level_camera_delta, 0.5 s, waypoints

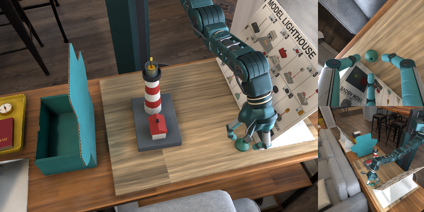R 261 718 424, 0 100 0, -51 -1 86, 60, tips 0 -38 153, 34 19 153, -33 19 153. Base. Camera 792, 0 80 60, 100 1 0

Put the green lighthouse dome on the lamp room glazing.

R499548502499501499499t500501500i500500500m500500500 B500500500
